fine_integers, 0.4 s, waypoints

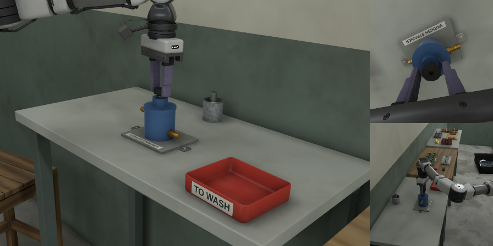R 743 182 985, -1 0 -100, -21 98 0, 39. Camera 435 -712 1241, 36 87 -34, 93 -37 4
74337,18187,98538,3324,-31177,31,3864

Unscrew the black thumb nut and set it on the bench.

74328,18184,98531,459,-31343,13,0
